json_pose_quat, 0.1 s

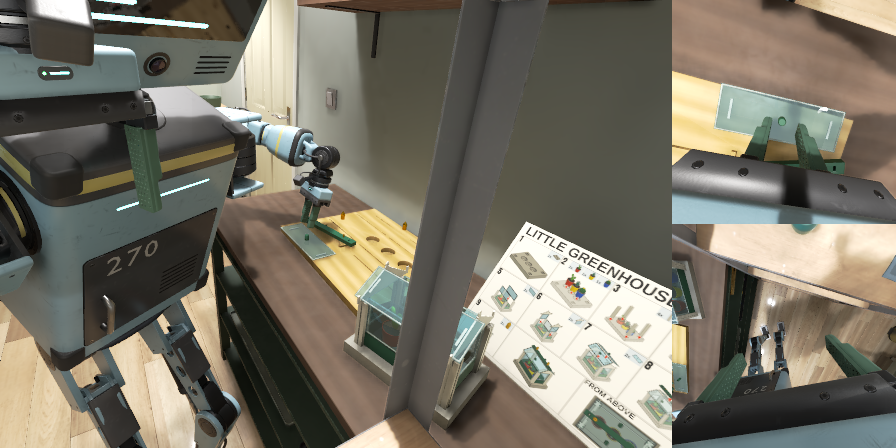R 367 -228 466, 0 0 -100, 0 -100 0, 110. L 90 512 94, -12 -23 -97, -89 46 0, 34. Base. Camera 657 -350 600, -43 79 -44, 86 50 7
{"right": {"position": [0.367, -0.228, 0.466], "rotation": [0.000, -1.000, 0.000, 0.000], "gripper": 0.110}, "left": {"position": [0.090, 0.512, 0.094], "rotation": [0.112, 0.515, -0.848, 0.065], "gripper": 0.034}, "base": [0.000, 0.000, 0.000]}

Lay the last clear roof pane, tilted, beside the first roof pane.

{"right": {"position": [0.367, -0.228, 0.467]}, "left": {"position": [0.091, 0.513, 0.090]}}
